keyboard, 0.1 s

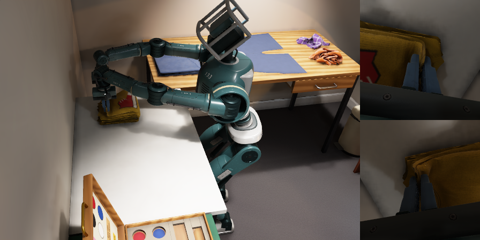R -365 998 1459, -3 100 2, 98 2 20, 5. L -333 1009 1332, 0 100 2, -98 0 -19, 6. Base. Camera 1100, 2 63 78, 100 -4 0

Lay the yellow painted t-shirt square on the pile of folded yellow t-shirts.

R> a1 f1 x3 L> f1 x2
